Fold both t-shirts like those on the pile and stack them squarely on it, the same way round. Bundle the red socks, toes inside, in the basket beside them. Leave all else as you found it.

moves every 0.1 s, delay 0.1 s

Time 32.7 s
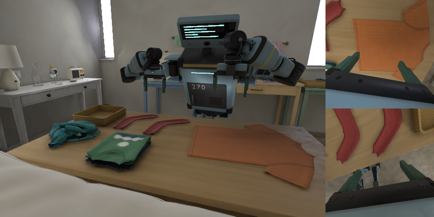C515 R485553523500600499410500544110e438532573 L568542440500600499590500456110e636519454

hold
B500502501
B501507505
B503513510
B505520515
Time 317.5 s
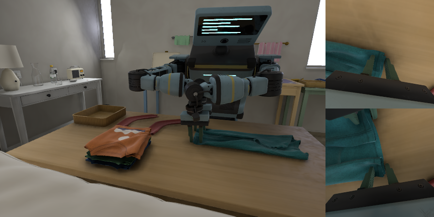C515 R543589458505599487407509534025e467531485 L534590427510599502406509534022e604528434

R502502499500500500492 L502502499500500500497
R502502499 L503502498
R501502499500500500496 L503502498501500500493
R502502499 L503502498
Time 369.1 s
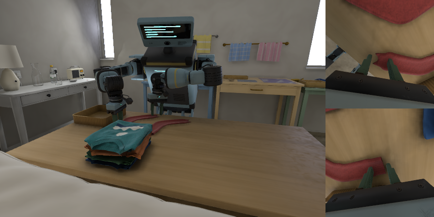C515 R440588471502600506470507405038e406529536 L489588516494600498407493465044e561525484

R500502500
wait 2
L500501500
R500501500
R500502500 L500502500
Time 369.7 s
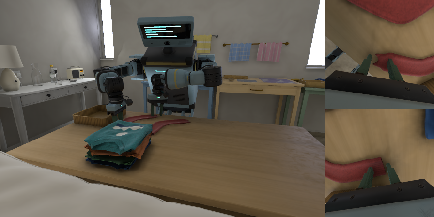C515 R440589471502600506470507405038e406530536 L489589516493600498407493465044e561526484

R500502500 L500502500
R500502500 L500502500
R500502500
R500502500 L500502500
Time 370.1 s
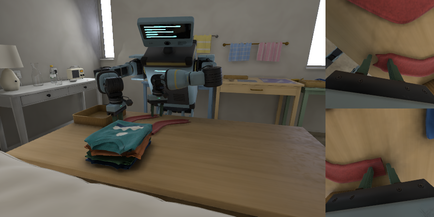C515 R440590471502600506470507405038e406530536 L489590516493600498407493465044e561526484

R500502500
R500502501500500500496 L499502500500500500496
R501503502 L498502499
R501502502500500500496 L497502498500500500493
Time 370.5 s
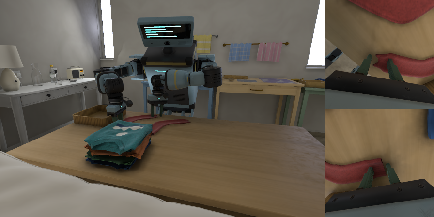C515 R440590471502600506470507405034e406531536 L489590516494600498407494465041e560526484

R500502502 L496501498
R500503502500500500493 L496501498499500501490
R500503503 L496501499
R501502503501500500497 L497501499500500500497
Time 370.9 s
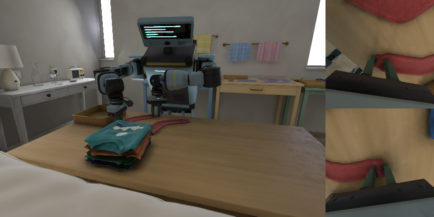C515 R440591472502600506470506405023e406531537 L488590516494600497407493465027e559526484

R500502503 L497501499
R500502502500500500495 L497501499500500501494
R500502503 L498501499
R500503502500500500496 L498501499500500500496
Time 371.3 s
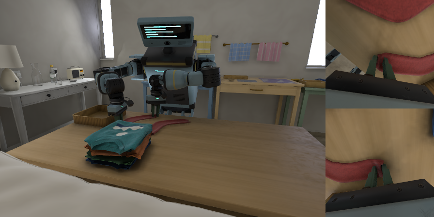C515 R441591473502600506470507405015e405531537 L486590515493600497407493465018e559527484

R500503502 L497502498
R500502502501500500497 L498502499500500500495
R500502503 L498501499
R500503502500500500497 L498502499500500499497
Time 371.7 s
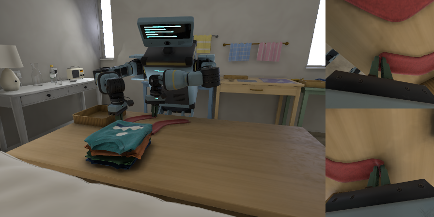C515 R441591474502600507470507405007e405531537 L485590515493600497407492464008e558527484

R500503503 L498502499
R500502503 L498501499
R501502502 L497501499
R501503502
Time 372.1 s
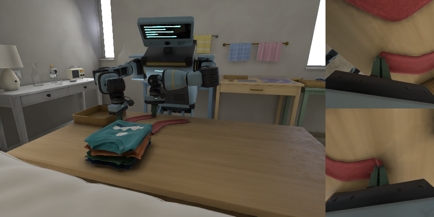C515 R441590475502600506470507405004e404531538 L485590515494600497407493464003e557526484

R500503501500500500490 L499502499
R500502501
L500501500
hold
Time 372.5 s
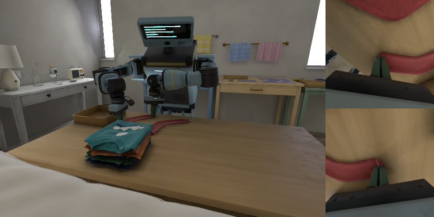C515 R442590475502600506470507405003e404531538 L484590514494600497407493464003e557527484

hold
R499498500 L500497500500500501500
R500493500 L500492499500500502500
R501485500 L501486499499500503500
R502480500501500500500 L503481499499501504500
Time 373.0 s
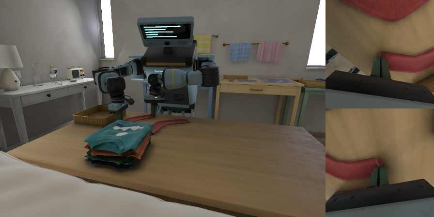C515 R442587475502600506470507405003e403530538 L484587514491600496407490464003e558525484

R503479499 L504480499499501504500
R505481498 L505482497499501504500
R507482496 L508483496499501504500
R510482495500501500500 L511483494499501504500
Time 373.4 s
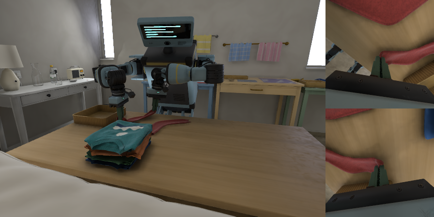C515 R444579474502600507470508405003e405526536 L487578513484599495407484466003e564521483

R514484495 L515484493499501503500
R516486494500501500500 L517485492499501503500
R516488493 L518488491499501503500
R517490493500501500500 L519491490499501503500e527494502
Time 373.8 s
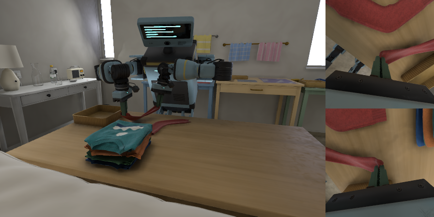C515 R449573472502600507469508405003e409524534 L493572510480598494408479468003e572519483

R516494493500501500500 L518494491499501502500e526496502
R516497493500502500500 L518497491499501501500e526498502
R516498494e514495493 L517498491e525499502
R516498493499501500500 L518498491500501500500e524499504
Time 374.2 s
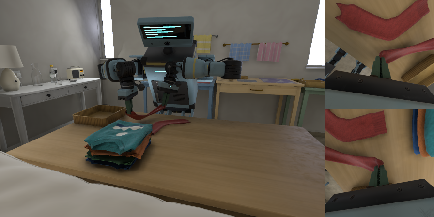C515 R457570468503600507467508406003e417522529 L502570505477597493408476469003e586517484

R517498493499501500500 L518498491500502500500
R518500493500502500500 L519500491
R518499493 L520500490500501500500
R517499493500501500500 L520499490500502500500
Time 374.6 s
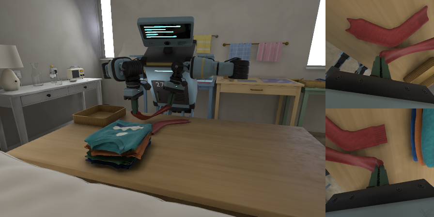C515 R464570465503600507465508407003e422521527 L509569502477597493407476471003e594518485

R516499493500501500500 L518499491
R514499494 L515500492
R510500496499501500500 L511500494
R507500497 L507500496500501500500
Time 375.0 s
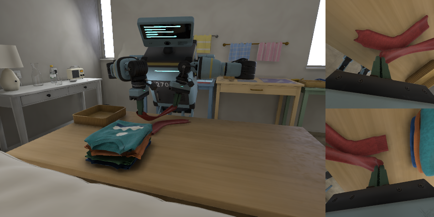C515 R470569463503600507464508407003e430520524 L516569498476597493407476473003e604518489

L503500498
hold
hold
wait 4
R503501499 L503501499
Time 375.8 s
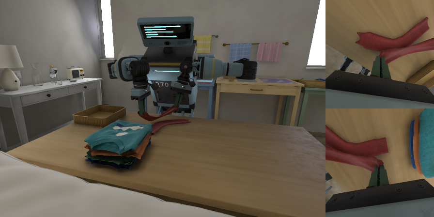C515 R472569462503600506463507407003e431520524 L517569497476597494407476474003e606519490

R506502497501501500500 L506502497
R509505496 L510505495
R511507495500501500500 L512507494
R511508495 L512508495500501499500
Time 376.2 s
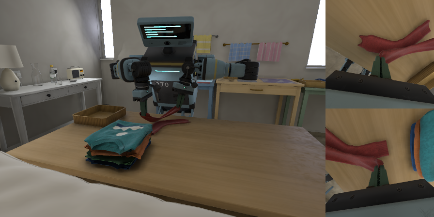C515 R475571460503600507462508408003e436521523 L521571495476597494407476473003e611520492

R510509496499501500500 L510509495
R509511496 L509511495500501498500
R508512496500501500500 L509513496e507501504
R507513497 L508514496501500498500
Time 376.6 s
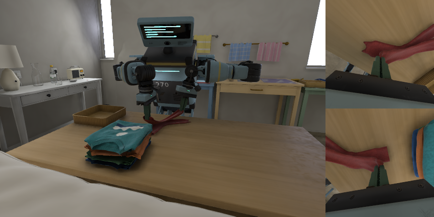C515 R479576458503600507461508408003e441523522 L526576494479598494406478475003e614521493

R506514498500501500500 L506513496501500497500
R504515498 L505514498501500497500
R504514498 L504515498501501497500
R503513499 L503514498501501496500
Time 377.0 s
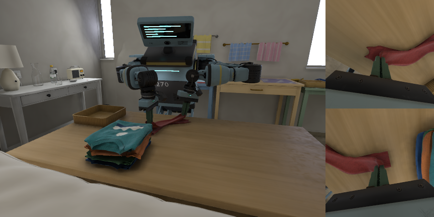C515 R481582458503600507460508409003e444526522 L528582492483598496405482475003e614524494

R502511499 L502511499500500497500
R501508499 L501508500500500498500
R501506500 L501506500
L500503500500500499500
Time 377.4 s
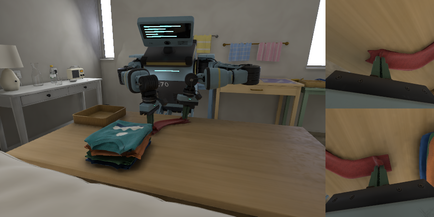C515 R482586457503600507460508409003e446528522 L529586492486599496404486475003e613525493

R500501500
hold
hold
R500500499500500500510e498503499 L503499500500500500510e503504500
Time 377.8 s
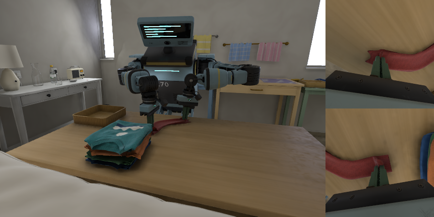C515 R482586457503600507460508409003e446528522 L529586492487599496404486475003e612525493

R499499497499500501511e499503499 L506499501501500499522
R498499497 L507499502
R499496496498500500507 L506498501500500499518
R499500497 L507500502
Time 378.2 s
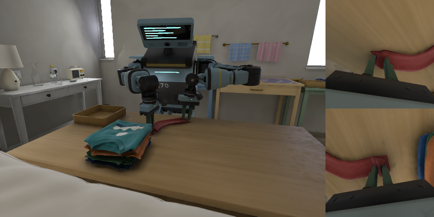C515 R481586456502600506460506408020e446529521 L531586492488599497404487475031e614526493

R498500497499500501507 L506500502500500499513
R499499497499500501500 L506500502
R499499497 L506500501500500499500
R499499498499500500500 L504500501
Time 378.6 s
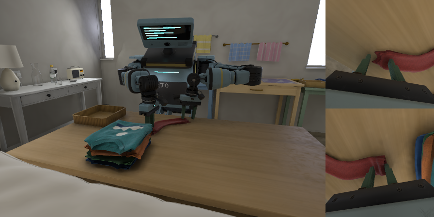C515 R481586455502600504460504408028e446529521 L534586493489599497404489475050e616526494

hold
hold
hold
hold
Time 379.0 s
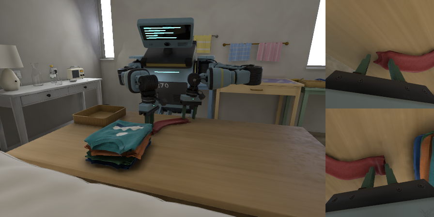C515 R481585455502600503460504408028e446529521 L534586493490599497404489475050e616526495

hold
R500493500499500501500
R500484500
R500474500498500501500
R499470501498499501500 L500500500501500500500
